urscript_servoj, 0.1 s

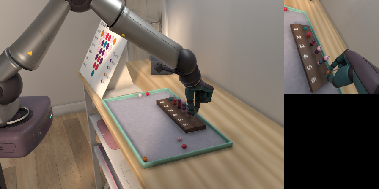R joints -1 46 9 83 42 35 -84, 630 171 74, 0 0 -100, 51 86 0, 4, tips 17 33 124, 16 59 126, 7 45 63, -10 43 56, -22 42 51. Torso joints 690. Camera 521 -921 598, -6 92 -39, 100 4 -5
servoj([-0.0256, 0.8052, 0.1491, 1.4401, 0.7321, 0.6134, -1.4737])
rq_move(245)
set_thumb([0.017, 0.033, 0.124])
set_index([0.016, 0.059, 0.126])
set_middle([0.007, 0.045, 0.063])
set_ring([-0.010, 0.043, 0.056])
set_little([-0.022, 0.042, 0.051])
set_torso([0.690])

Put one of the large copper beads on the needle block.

servoj([-0.0104, 0.8492, 0.1745, 1.4444, 0.7469, 0.5695, -1.5161])
rq_move(255)
set_thumb([0.017, 0.036, 0.123])
set_index([0.016, 0.057, 0.125])
set_middle([0.007, 0.045, 0.062])
set_ring([-0.011, 0.043, 0.056])
set_little([-0.021, 0.041, 0.051])
